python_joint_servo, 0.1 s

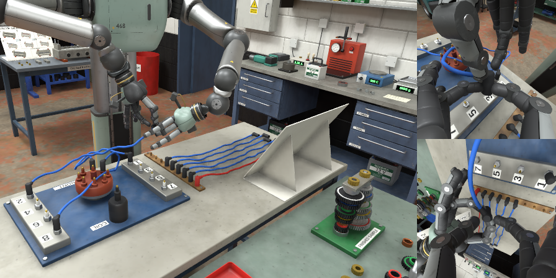R joints 93 51 -110 130 -45 -20 -42, 462 -92 234, 29 41 -86, -87 -27 -42, 22, tips 0 -20 145, 23 102 129, 0 19 146, -23 103 129. L joints 71 16 -92 64 -61 47 105, 472 -80 200, -52 -71 -48, -80 59 -1, 9, tips 0 16 129, 23 -78 145, 0 -11 131, -23 -78 145. Torso joints 913. Base. Camera 1455 -568 672, -74 53 -41, 56 82 6
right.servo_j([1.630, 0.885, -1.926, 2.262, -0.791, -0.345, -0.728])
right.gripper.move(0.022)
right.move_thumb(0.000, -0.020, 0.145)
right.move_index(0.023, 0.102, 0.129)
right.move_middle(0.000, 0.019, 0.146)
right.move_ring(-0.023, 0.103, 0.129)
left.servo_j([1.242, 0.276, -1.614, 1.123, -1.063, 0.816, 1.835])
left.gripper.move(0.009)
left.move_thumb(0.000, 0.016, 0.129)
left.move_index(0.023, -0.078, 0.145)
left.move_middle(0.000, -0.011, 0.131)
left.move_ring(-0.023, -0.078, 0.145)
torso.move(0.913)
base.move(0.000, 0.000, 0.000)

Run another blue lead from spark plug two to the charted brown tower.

right.servo_j([1.605, 0.866, -1.931, 2.243, -0.773, -0.374, -0.736])
right.gripper.move(0.014)
right.move_thumb(0.000, -0.015, 0.145)
right.move_middle(0.000, 0.015, 0.146)
left.servo_j([1.241, 0.277, -1.613, 1.125, -1.063, 0.814, 1.836])
left.gripper.move(0.000)
left.move_thumb(0.000, 0.007, 0.123)
left.move_index(0.023, -0.079, 0.144)
left.move_middle(0.000, 0.006, 0.120)
